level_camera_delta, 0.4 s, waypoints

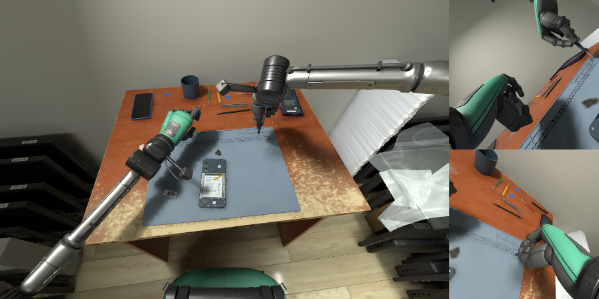R 103 405 405, 8 99 -9, 10 8 99, 0, tips 13 38 125, 21 48 122, 4 54 123, -9 33 67, -19 34 62. L -93 434 434, 26 63 73, -38 76 -52, 10, tips 17 -29 107, 18 -65 108, 6 -43 74, -10 -40 66, -21 -40 60. Base. Head 0 44. Camera 1257, 0 80 60, 100 0 0

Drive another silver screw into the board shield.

R472498473500409501501t498508497i500499500m501495498r500500500l501500500 L500499500500500500499t500500500i500501500m500500500r500500499l500500500 B500500500 E500500
